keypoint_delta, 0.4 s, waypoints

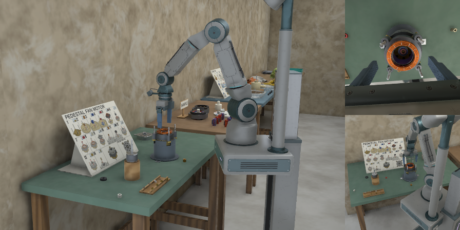R -35 450 1935, -1 100 1, 39 0 92, 106. Base. Camera 1450, 0 21 98, 100 -1 0

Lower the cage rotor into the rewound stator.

R463460414504501498495501502 B500500500
